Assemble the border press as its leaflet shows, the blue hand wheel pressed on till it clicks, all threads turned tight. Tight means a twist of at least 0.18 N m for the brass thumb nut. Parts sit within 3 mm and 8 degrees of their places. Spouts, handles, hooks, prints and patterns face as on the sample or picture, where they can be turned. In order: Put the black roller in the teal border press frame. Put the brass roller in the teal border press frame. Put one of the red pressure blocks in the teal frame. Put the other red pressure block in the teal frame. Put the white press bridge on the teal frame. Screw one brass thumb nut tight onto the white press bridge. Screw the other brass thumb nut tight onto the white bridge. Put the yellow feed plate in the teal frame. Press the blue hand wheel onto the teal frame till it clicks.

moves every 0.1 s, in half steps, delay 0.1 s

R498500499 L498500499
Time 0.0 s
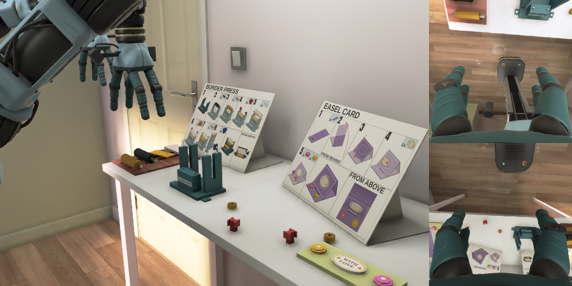C516 R459541467500600500436500576112t519434631i519566631m481566631r481434631e465487391 L419534543500600500565500424112t519566631i519434631m481434631r481566631e345493552

B503500500
B510502498
B520504497
B531506495
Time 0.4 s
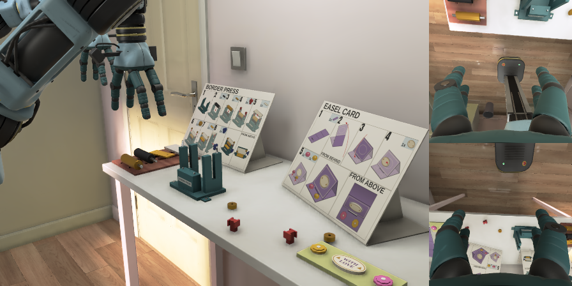C516 R461541469500600501436500577112t519434631i519566631m481566631r481434631e468487394 L422534545500600500564500423112t519566631i519434631m481434631r481566631e348493555

B540507494
B547508493
B551508492
B554509492
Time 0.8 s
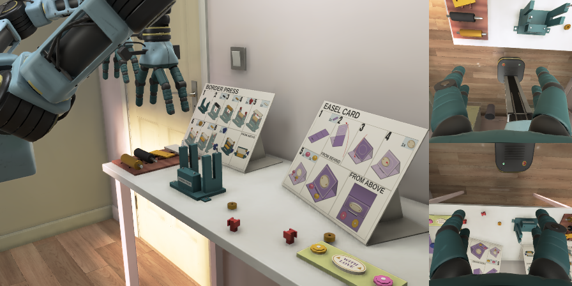C516 R473541481500600500437500578112t519434631i519566631m481566631r481434631e476487403 L435534558500600500563500422112t519566631i519434631m481434631r481566631e358493565

B555509492
B553509492
R498498499 L498498499 B549508492
B543507493
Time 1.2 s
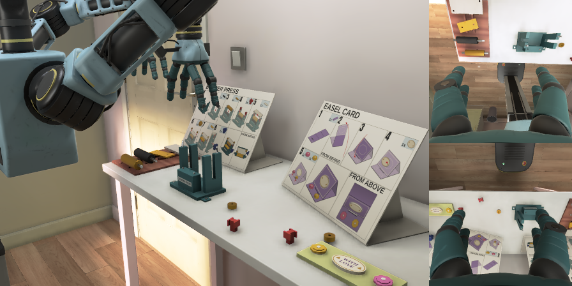C516 R490541497500600500439500579112t519434631i519566631m481566631r481434631e493487420 L455535575500600500561500421112t519566631i519434631m481434631r481566631e380493586

B536506494
B527505496
B517503498
hold
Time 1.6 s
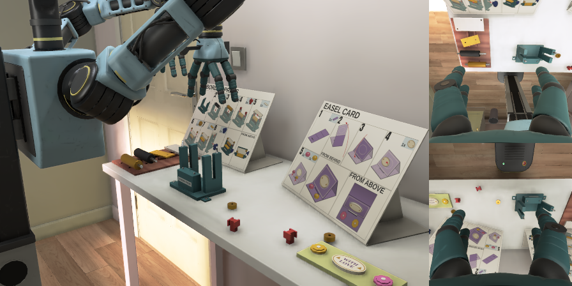C516 R499541505500600500440500580112t519434631i519566631m481566631r481434631e499487427 L464534583500600500560500420112t519566631i519434631m481434631r481566631e388493594

hold
hold
hold
hold
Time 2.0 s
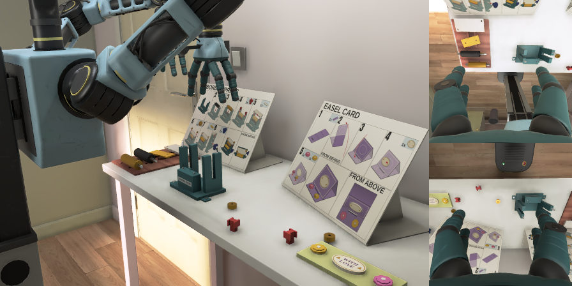C516 R498541504500600500440500580112t519434631i519566631m481566631r481434631e500487428 L463534582500600500560500420112t519566631i519434631m481434631r481566631e389493595

hold
hold
hold
hold
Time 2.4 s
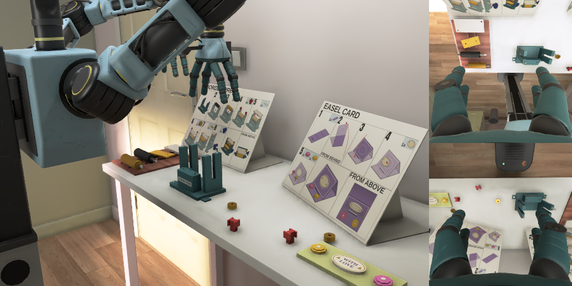C516 R499541505500600500440500580112t519434631i519566631m481566631r481434631e501487428 L464534583500600500560500420112t519566631i519434631m481434631r481566631e390493595

hold
hold
R500500498500498500500t500501500i500499500m500499500r500501500 L498502500500502500500t500499500i500501500m500501500r500499500
R505506495500486500500t500512500i500488500m500488500r500512500 L491514506500510500500t500488500i500512500m500512500r500488500
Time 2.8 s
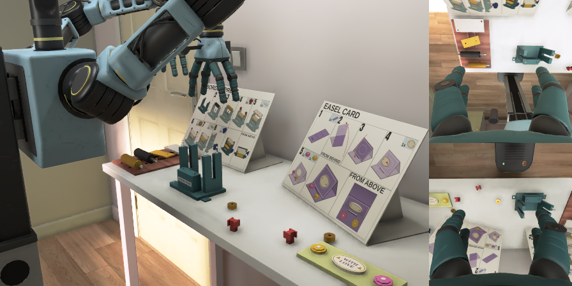C516 R499541505500600500440500580112t519434631i519566631m481566631r481434631e501487428 L464534583500600500560500420112t519566631i519434631m481434631r481566631e390493595

R511514487500470500500 L483528515500522500500
R521524478500446500500t500511499i500489499m500489499r500511499 L469552526500540500500t500489500i500511500m500511500r500489500
R530534472500424500500t500511499i500490499m500490499r500510499 L460572537500556500500t500489500i500511500m500511500r500489500
R537542466500406500500t500512500i500489500m500489500r500511500e523550469 L450590548500570500500t500489500i500511500m500511500r500489500
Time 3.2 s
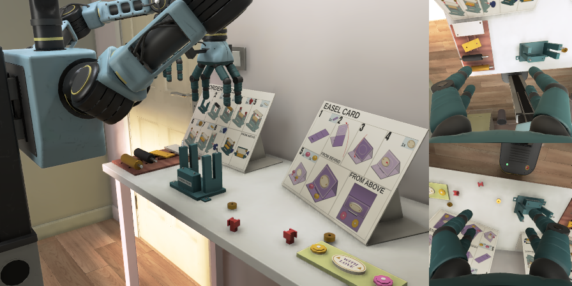C516 R501544503500600500426500567089t519448631i519553631m481553631r481447631e502489427 L461540586500600500548500412090t519553631i519446631m481446631r481554631e388496597

R542548463500396500500t500513500i500488500m500488500r500512500e522556466 L445600553500578500500t500489500i500511500m500511500r500489500
R544550460500390498500t500513500i500488500m500488500r500512500e520558464 L442608556500582500500t500489500i500511500m500511500r500489500
R545552458500388498500t500512500i500488500m500488500r500512500 L442610556500584500500t500489500i500511500m500511500r500489500
R545552458500386498500t500512500i500488500m500488500r500512500 L442610556500586500500t500489500i500511500m500511500r500489500
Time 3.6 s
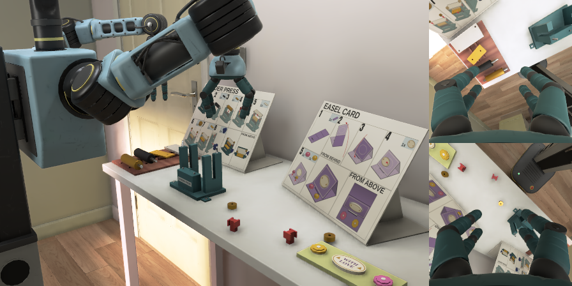C516 R510553496499600500400499505056t519466631i519538631m481538631r481462631e506500419 L452559596500600500499500400060t519537631i519461632m481461632r481539632e375509604

R545552458500386498500t500505500i500488500m500488500r500512500 L442610556500586500500t500495500i500510500m500510500r500490500e440552509
R545552458500386498500t500505500i500495500m500495500r500505500 L442608556500586500500t500496500i500505500m500505500r500495500
R547552457500386498500t500503500i500495500m500495500r500505500 L441608554502584500500t500497499i500503499m500503499r500497499
R547552457500388500500t500504499i500495499m500495499r500505499 L445604553502580500500t500491498i500511497m500511497r500489497
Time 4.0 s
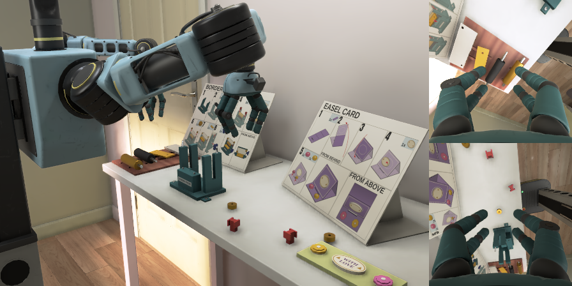C516 R518562489500600500418500443039t519473631i519529631m481529631r481471631e506508413 L442578606500600499451499413044t519530631i519469631m481469631r481531631e366518605

R545552458500388500500t500511497i500483495m500483495r500517495 L448598548502574500500t500499500i500502500m500502500r500498500
R542548461500396500500t500503500i500494499m500494499r500506499 L460582537500560500500
R537542466500408498500t500498501i500502501m500502501r500498501 L471568526500544500500t500504501
R528532472500428498500 L483554515i500498500m500498500
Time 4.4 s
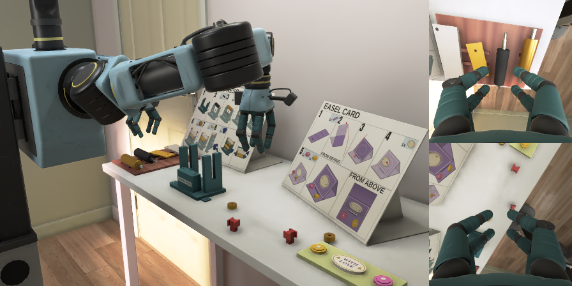C516 R525570483499600500465500406026t519478630i519520630m481520630r481480630e505513409 L435593613500600499423499436040t519528631i519472631m481472631r481528631e360523605

R520522481500448498500e496500493 L489542507502510500500
R511512487502468500500e495492497 L494526501r500501500
Re498494500
hold
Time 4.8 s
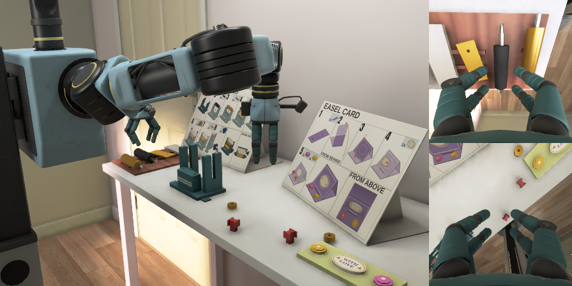C516 R528573480500600500488500401033t519475631i519525631m481525631r481475631e505513408 L434598614500600500420500440042t519529631i519471631m481471631r481529631e360525605

R498498499500500498500 L500500498500500500500
hold
hold
hold
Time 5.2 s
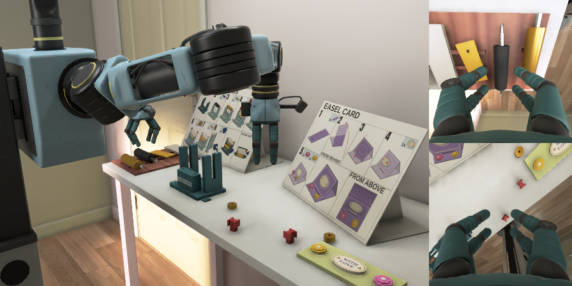C516 R528573480500600500489500401033t519475631i519525631m481525631r481475631e504513407 L434599614500600500420500440042t519529631i519471631m481471631r481529631e360525605

hold
hold
L498496499
R498498499
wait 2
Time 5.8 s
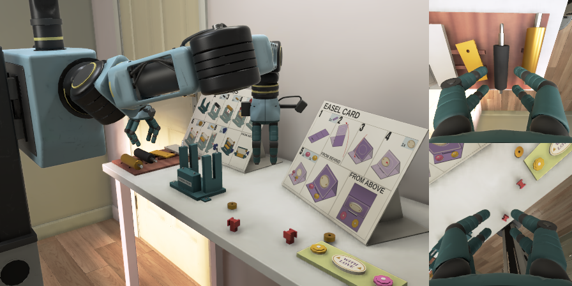C516 R528573480500600500488500401033t519475631i519525631m481525631r481475631e504513407 L434598614500600500420500440042t519529631i519471631m481471631r481529631e360525605

hold
L499514496t500497499i500503499m500503499r500496499
L499528494t500494499i500509499m500509499r500491498
L498544492t500498500i500503500m500503500r500497500
L499552494t500501501i500498501m500498501r500502501
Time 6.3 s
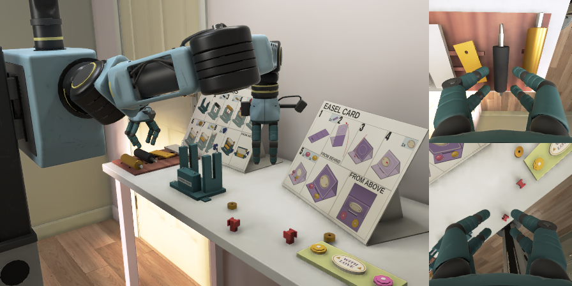C516 R528573480500600500488500401033t519475631i519525631m481525631r481475631e504513407 L434601613500600500420500440034t519526631i519475630m481475630r481524630e360525605

L497548497i500496501m500496501r500504501
L497540497
L498530499t500501500
L498524499
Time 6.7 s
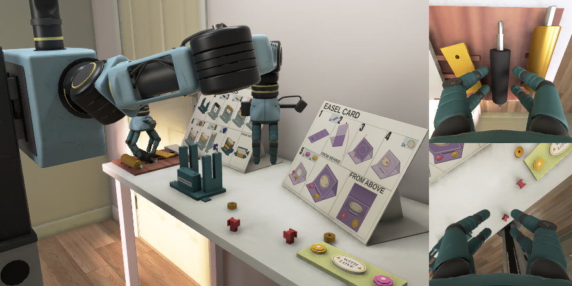C516 R528573480500600500488500401033t519475631i519525631m481525631r481475631e504513407 L434609613500600500420500440038t519527632i519473631m481473631r481527631e362527605

L500516498
hold
hold
hold
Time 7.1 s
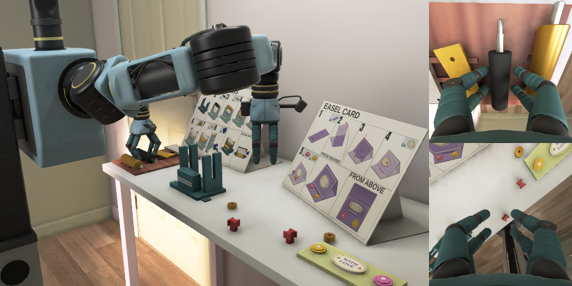C516 R528573480500600500488500401033t519475631i519525631m481525631r481475631e504513407 L434612613500600500420500440039t519528631i519473631m481473631r481527631e363528606

Lt500493500i500506500m500506500r500494500
Lt500496499i500505499m500505499r500495499
Lt500486495i500521493m500521493r500479493
Lt500499500i500501500m500501500r500495500
Lt500491498i500514496m500514496r500486496
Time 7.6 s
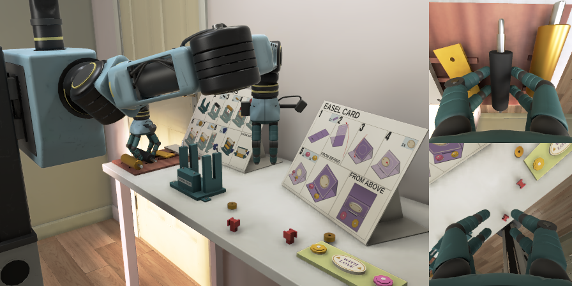C516 R528573480500600500488500401033t519475631i519525631m481525631r481475631e504513407 L434612613500600500420500440029t519522630i519478630m481477630r481522630e363528605

Lt500479492i500531486m500531486r500469486
Lt500469484i500545472m500545472r500456472
hold
hold
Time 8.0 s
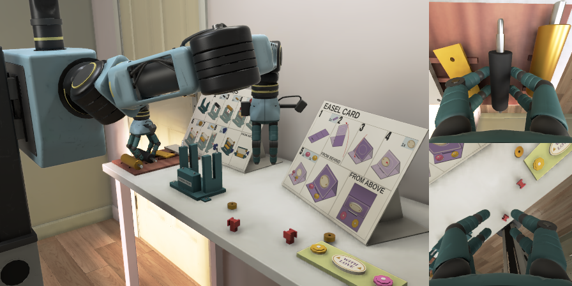C516 R528573480500600500489500401033t519475631i519525631m481525631r481475631e504513407 L434612613500600500420500440026t519521630i519478631m481478631r481521630e363528605

Lr500458473
Lt500472486
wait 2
L498480499e498490499
L498460499e493486498
L498434499e484482496
L500416498
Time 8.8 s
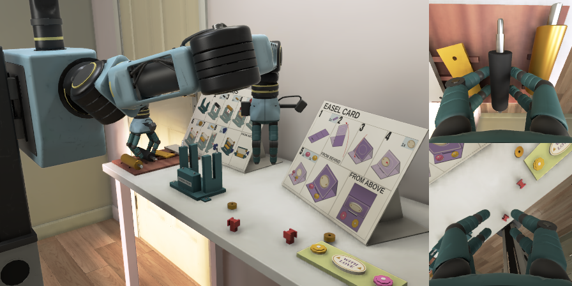C516 R528573480500600500488500401033t519475631i519525631m481525631r481475631e504513407 L434608613500600500420500440026t519520630i519478631m481478631r481521630e362526605

L509398494499500502500
L523392484497500505500
L553406466497500505500
L584430448497500505500
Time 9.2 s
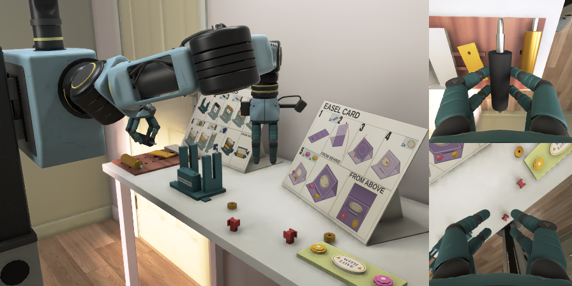C516 R528573480500600500488500401033t519475631i519525631m481525631r481475631e504513407 L436592612499600499420499440026t519520630i519478631m481478631r481521630e363522605

R499500496 L605450434495500505500e617460508
L614460428495500505500e628458499
L613462424495500505500
L610464421
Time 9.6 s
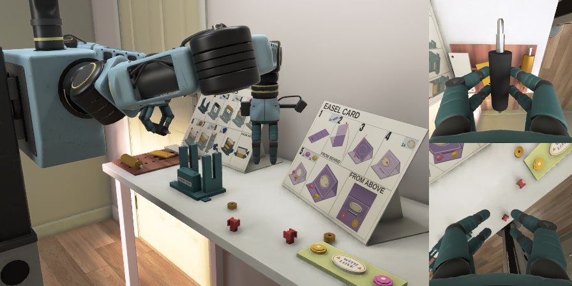C516 R528573480500600500488500401033t519475631i519525631m481525631r481475631e504513407 L451585603496600497420495440026t519520630i519478631m481478631r481521630e377517606

L604462414497500503500
L598462407497500503500
L588462399497500503500
L576462392497502503500e596480455
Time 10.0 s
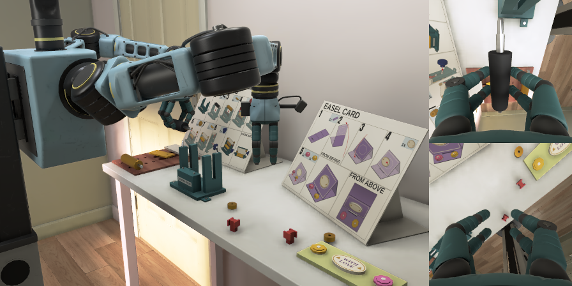C516 R528573480500600500488500401033t519475631i519525631m481525631r481475631e504514407 L469578589493600495420491440026t519520630i519478631m481478631r481521630e397513602

L561460383497502503500e585478452
L551458376495500503500e578476447
L540458372495500503500
L534464374495500503500
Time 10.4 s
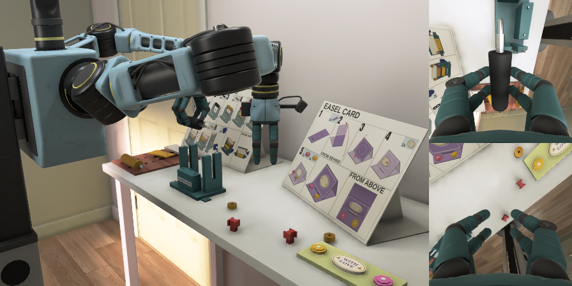C516 R528573480500600500488500401033t519475631i519525631m481525631r481475631e504513407 L481572571490599493420488441026t519520630i519478631m481478631r481520630e412509594

L530482381495500503500
L527504394497500503500
L517532428497500503500
L507552463497500503500
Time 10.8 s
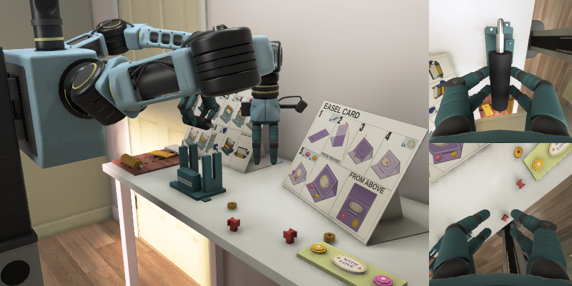C516 R528573480500600500489500401033t519475631i519525631m481525631r481475631e504513407 L487569550487599491421485441026t519520630i519478631m481478631r481520630e423508585

L499554490t500472487i500544471m500544471
L496548501
L497536503
L496530501
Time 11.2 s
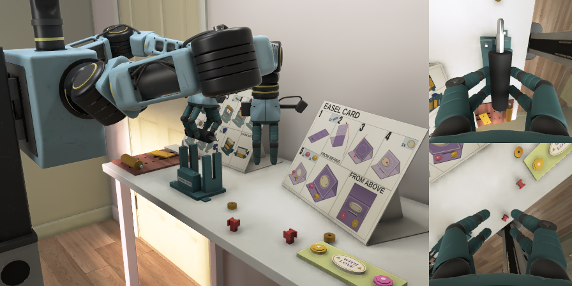C516 R528573480500600500488500401033t519475631i519525631m481525631r481475631e504513407 L488577545486598490421482441026t519520630i519478631m481478631r481521630e427512583

hold
L496508499
hold
hold
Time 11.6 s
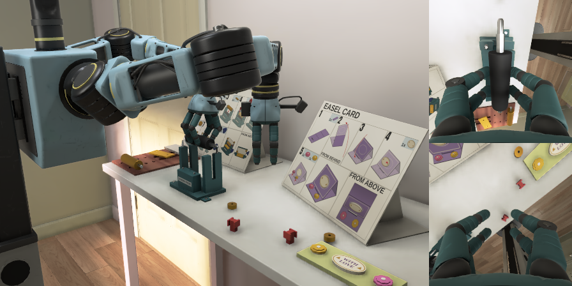C516 R528573480500600500489500401033t519475631i519525631m481525631r481475631e504514407 L488581545486598490421482441026t519520630i519478631m481478631r481521630e427514584

L496498501
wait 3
L497498503
hold
hold
L496498501
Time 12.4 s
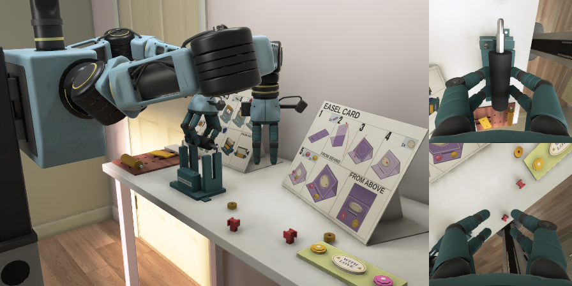C516 R528573480500600500488500401033t519475631i519525631m481525631r481475631e504513407 L488581546486598490421483441026t519520630i519478631m481478631r481521630e427514584

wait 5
L496508501
L494520501
L494530501e504510499
L496532501e502510500
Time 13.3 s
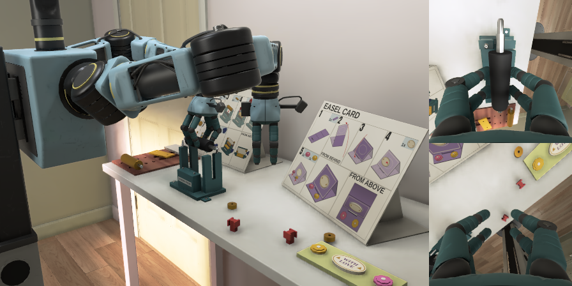C516 R528573480500600500488500401033t519475631i519525631m481525631r481475631e504513407 L487584546486598490421482441026t519520630i519478631m481478631r481521630e427515584

L498530500498500500500e507512496
L498530500495500503500
L498530500490500511500
L499532502486500518500
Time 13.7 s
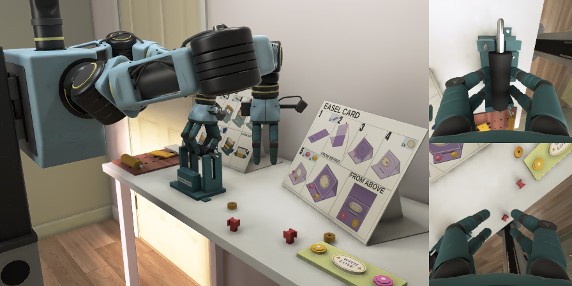C516 R528573480500600500488500401033t519475631i519525631m481525631r481475631e504513407 L488590546484598487421479442026t519520630i519478631m481478631r481521630e428518584

L500536502482500525500
L501540504477500531500
L500542502477500531500
L500542502476500529500
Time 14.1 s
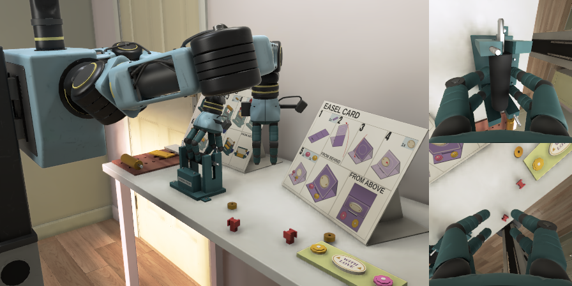C516 R528573480500600500488500401033t519475631i519525631m481525631r481475631e504513407 L488595546470593477426462445026t519521630i519478630m481478631r481521630e432525581

L499534502481500523500
L499528502486500518500
L496522501493500512500
L496520501
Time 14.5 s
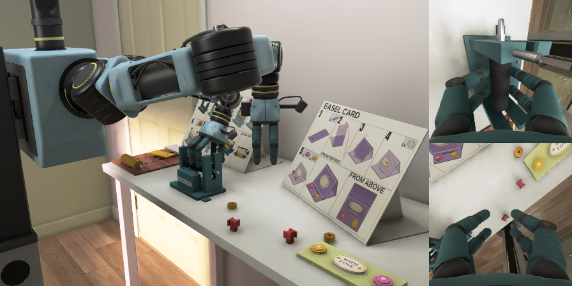C516 R528573480500600500488500401033t519475631i519525631m481525631r481475631e504513407 L488601546458585467432447450026t519521630i519478630m481478631r481521630e437534573

L496518499
L498516500t500473488
hold
L496504501
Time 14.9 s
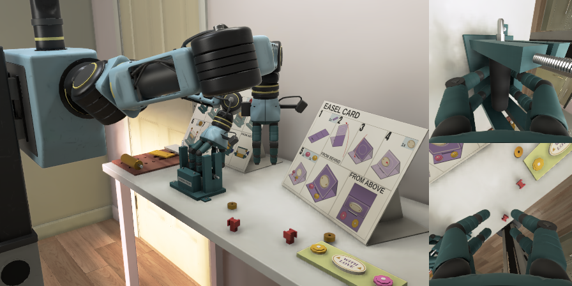C516 R528573480500600500489500401033t519475631i519525631m481525631r481475631e504513407 L488605546456584467433445450026t519521630i519478630m481478631r481521630e438537570

L496500499
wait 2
Lt500486495i500525489m500526489r500476490
Lt500499500i500499500m500499500r500499500
Lt500502500i500498500m500498500r500502500
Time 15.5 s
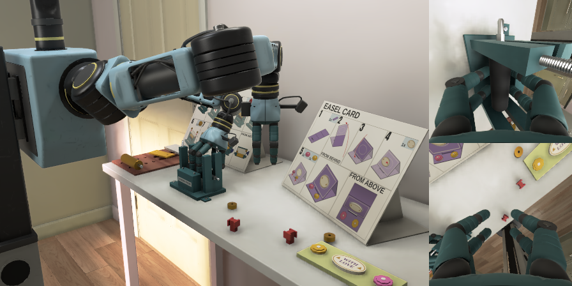C516 R528573480500600500488500401033t519475631i519525631m481525631r481475631e504513407 L488605546456584467433445450028t519521630i519477631m481477631r481521630e438538570

Lt500504500i500497500m500497500r500504500
hold
Lt500503500
hold
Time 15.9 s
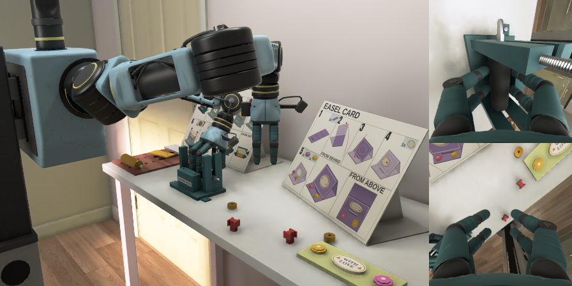C516 R528573480500600500488500401033t519475631i519525631m481525631r481475631e504513407 L488605546456584467433445450033t519523630i519474631m481474631r481523630e438538570

Lr500503501
Lt500503501r500504501
hold
hold
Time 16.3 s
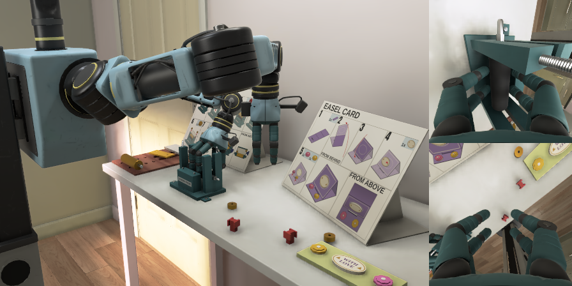C516 R528573480500600500489500401033t519475631i519525631m481525631r481475631e504513407 L488605546456584467433445450033t519524630i519474631m481474631r481523630e438538570

Lt500503501r500504501
Lr500505501
Lt500504501
hold
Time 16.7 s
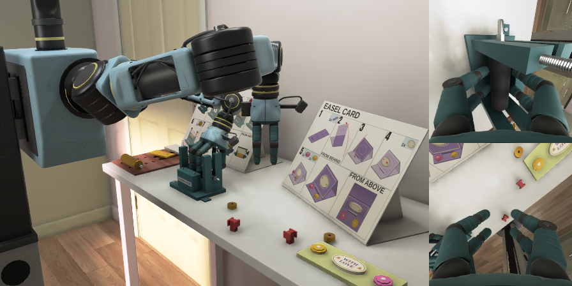C516 R528573480500600500488500401033t519475631i519525631m481525631r481475631e504513407 L488605547456584467433445450034t519524630i519474631m481474631r481524630e438538570

hold
Lt500504500r500505501
L493500498
hold
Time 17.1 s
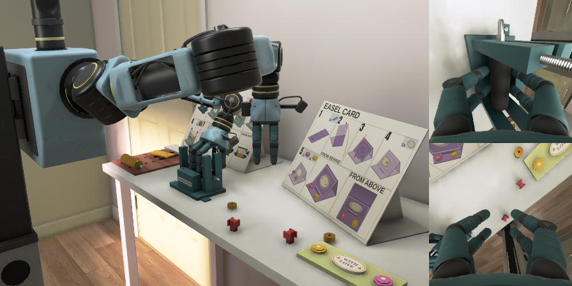C516 R528573480500600500488500401033t519475631i519525631m481525631r481475631e504513407 L488605547456584467433445450034t519524630i519474631m481474631r481524630e438538570

Lr500506501
hold
hold
hold
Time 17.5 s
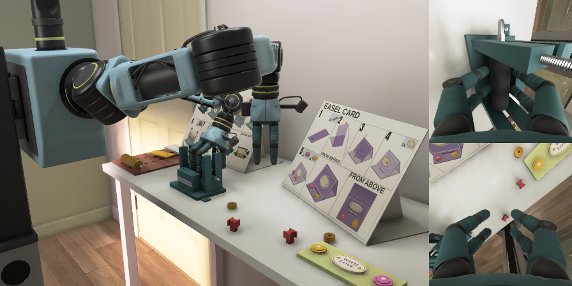C516 R528573480500600500488500401033t519475631i519525631m481525631r481475631e504513407 L488605547456584467433445450035t519525630i519474631m481474631r481524630e438538570

hold
L501486504t500504501r500506501
L508468508
L511448512506500490500t500503501
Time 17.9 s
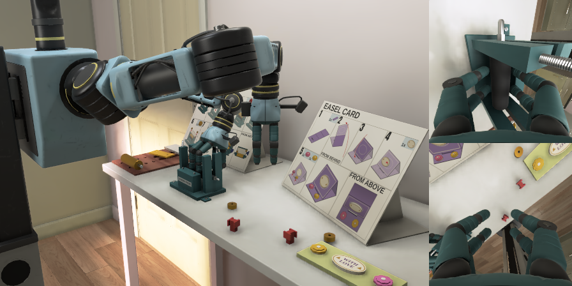C516 R528573480500600500488500401033t519475631i519525631m481525631r481475631e504513407 L489604547456584467433445450037t519527630i519474631m481474631r481526631e438538570

L511434512514500480500t500499500r500501500
L506420509528500464500i500499500m500499500r500498500
L499406504536500454500t500501500i500497500m500497500r500500499
R496498501 L491390498534500454500r500501500e446384555
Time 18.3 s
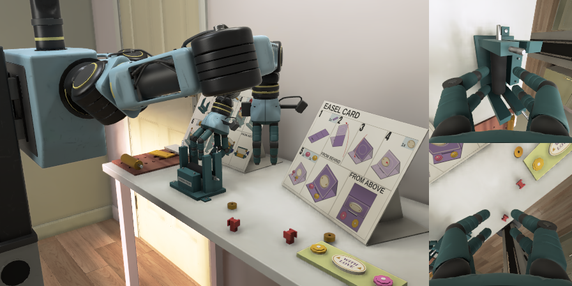C516 R528573480500600500488500401033t519475631i519525631m481525631r481475631e504513407 L491593549467591476427460445037t519527630i519474631m481474631r481528631e436530575

L485384500526500463500r500501500
L462406520517500477500
L435440543511500487500
L409482566506500492500
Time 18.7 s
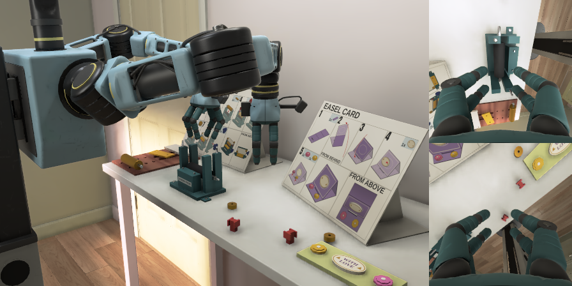C516 R528573479500600500488500401033t519475631i519525631m481525631r481475631e504513407 L487575551488599492421486441041t519529631i519471631m481471631r481529631e423510586

L393512576503500495500
L386528580503500495500
L386536580503500497500e386510562
L386536580503500497500e385510550
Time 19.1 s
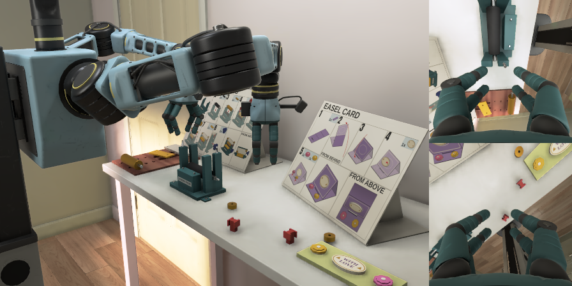C516 R528573480500600500489500401033t519475631i519525631m481525631r481475631e504513407 L470578565493600494420491440041t519529631i519471631m481471631r481529631e404509598

L386538580503500497500
L386538580503500497500
L387540582505500497500
L385540583505500497500
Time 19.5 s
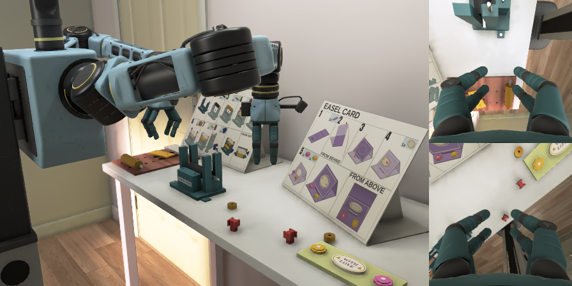C516 R528573480500600500488500401033t519475631i519525631m481525631r481475631e504514407 L452584578496600496420495440041t519529631i519471631m481471631r481529631e383513605

L386538580505500497500
L390536577505500497500
L395536574
L412538561504498499500
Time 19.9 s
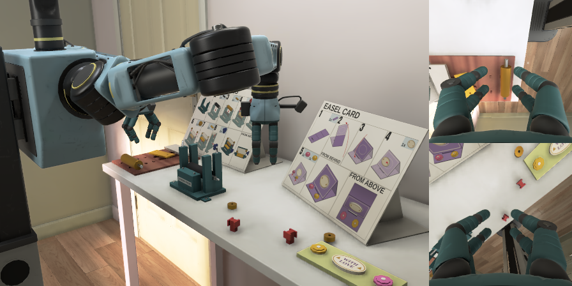C516 R528573480500600500488500401033t519475631i519525631m481525631r481475631e504513407 L436589589500600498420499440041t519529631i519471631m481471631r481529631e365519605

L431540546
L456540530
L475538517502500501500
L489526507
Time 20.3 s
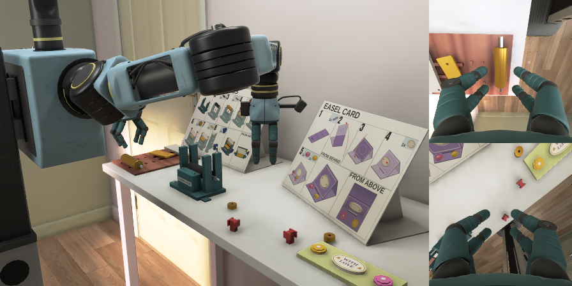C516 R528573480500600500488500401033t519475631i519525631m481525631r481475631e504513407 L425596597501600499420500439041t519529631i519471631m481471631r481529631e350527601

L494514501
hold
hold
hold
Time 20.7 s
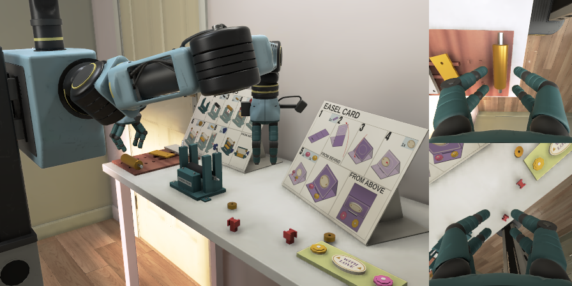C516 R528573480500600500488500401033t519475631i519525631m481525631r481475631e504513407 L425598598500600500420500440041t519529631i519471631m481471631r481529631e350528601

hold
hold
hold
L500498498
L501498498
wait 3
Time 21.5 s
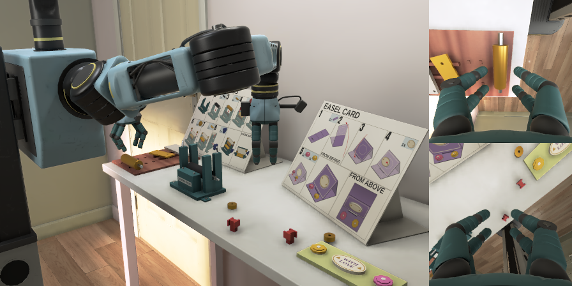C516 R528573480500600500488500401033t519475631i519525631m481525631r481475631e504513407 L425598598500600500420500440041t519529631i519471631m481471631r481529631e350527601

L498514499
L500530498
L500548500
L500554500
